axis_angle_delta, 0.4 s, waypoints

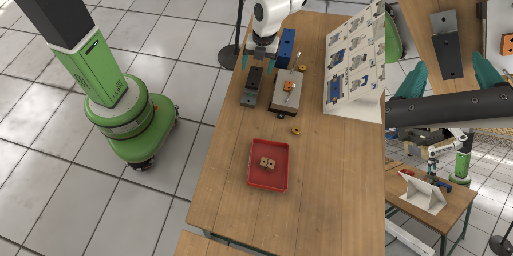R 707 93 941, 0 0 -100, 99 12 0, 78. Base. Camera 796 -507 1561, -27 40 -87, 90 43 -8

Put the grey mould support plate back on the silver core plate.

position: 0.1 -0.8 -10.2; rotation: -0.01 0.02 -1.00 0.5
base: 0.0 0.0 0.0
